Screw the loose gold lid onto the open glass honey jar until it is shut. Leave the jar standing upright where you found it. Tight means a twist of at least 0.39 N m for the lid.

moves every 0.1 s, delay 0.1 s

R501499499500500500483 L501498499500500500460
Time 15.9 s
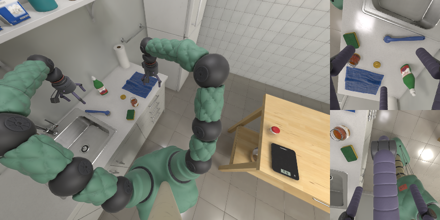C562 R479642376500600500594500534102e534562309 L369642344500600500406500466102e404568264

R499503499502496500500 L503502504500495499460
R495509498505489499500 L506508511501487498460
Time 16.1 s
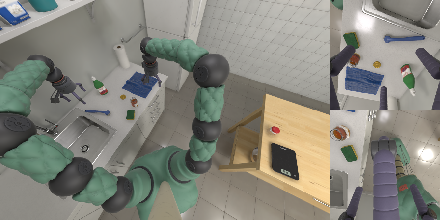C562 R479642376500600500594500534102e534562309 L369642344500600500406500466102e404568264

R490519497509481498500 L510517522502477496500
R484528496513474497500 L514526533503469494460
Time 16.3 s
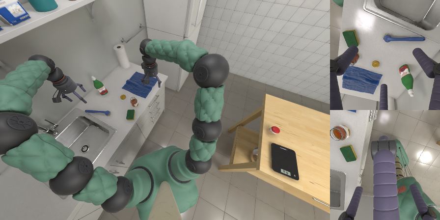C562 R478645375501600504591498542097e533561309 L370645347502600501410502457078e403570266

R480535496515470496500 L516533543504464493472
R476541495516468496500 L519538549504462492500
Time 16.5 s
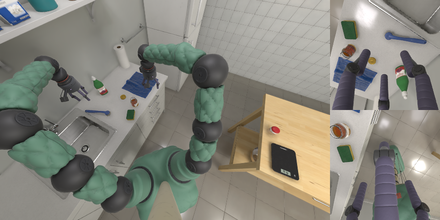C562 R476649375502600509586494551085e533561308 L371648351504600502417505445050e403571268

R474544495516468496500 L520541553504461492500
R473546494516468496500 L521542555504460492500
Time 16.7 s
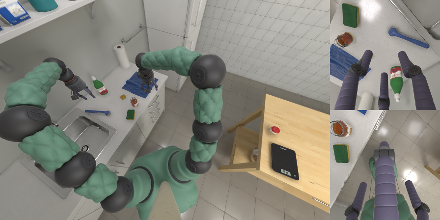C562 R472655375502598518576487564085e531561308 L374654359508600505430509429050e402575274

R473546493516467496500 L521542556504460492500
R473546493516467496500 L522542556504460492500
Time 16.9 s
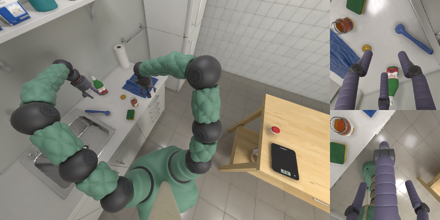C562 R468663374500596527563479575085e528562308 L377661367511599509447513416050e402581280

R472546493516467496500 L521542556504460493500
R472546493516467496500 L521543556504460493500
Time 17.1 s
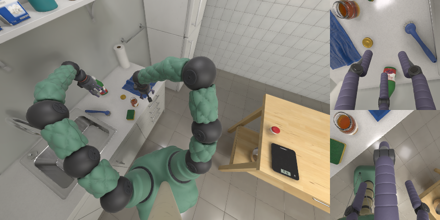C562 R464670373497594535548471583085e526564309 L380668376513598513467516407050e403587286

R471546493516467497500 L521543556505460493500
R471546492516467497500 L521544556505460492500
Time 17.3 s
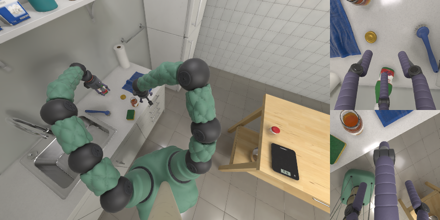C562 R459678373493591542533463587085e522566310 L383675385513598517488519403050e404593292

R471546492516467497500 L520545554505460492500
R471546493516467496500 L519548551505460492500
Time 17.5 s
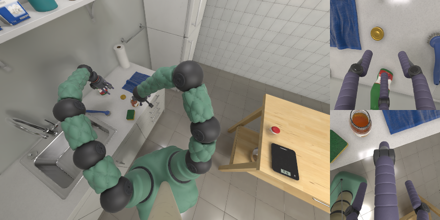C562 R455685372487587547516455588085e519569312 L386682393513597522509521403050e405600297

R470546497516467496500 L517552546504460493500
R470546500516467497500 L515557541504460493500
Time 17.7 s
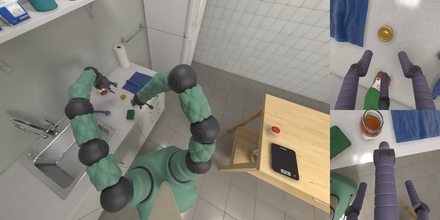C562 R449694371479582552495446584085e513577314 L390691403511595527536522409050e409612305

R472543506516467497500 L513558534504460493500
R474538512516467497500e489543523 L510557528505460493500
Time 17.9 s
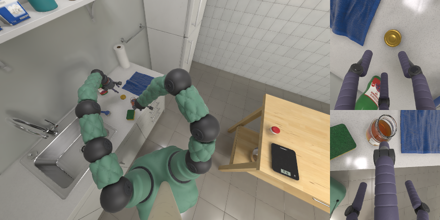C562 R445700371473580554484441579085e512580316 L391698408509595530551521416050e410617307

R479531515515470497500e494539522 L508550521505463493500
R483523515513474498500 L506541515504468494500
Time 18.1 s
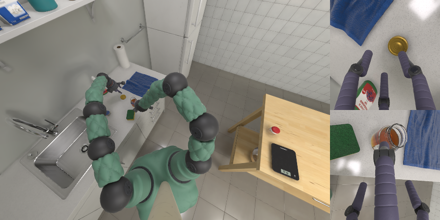C562 R441706373465576555469435570085e510587318 L393707412506594533568520430050e412625310

R489515511510481498500 L504528509503476496500
hold
